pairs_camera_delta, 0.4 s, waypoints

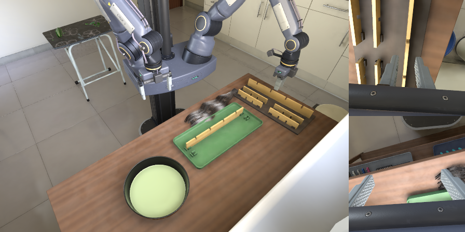R -76 -104 911, 3 69 73, 88 -36 30, 110. L 500 -145 1018, 4 69 73, 75 -50 43, 26. Base. Camera 748, -4 -69 -72

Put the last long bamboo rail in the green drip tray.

R: position x=+0 y=+0 z=+0 | L: position x=+11 y=+42 z=+28 rotation rx=-0.3 ry=+0.4 rz=+0.4
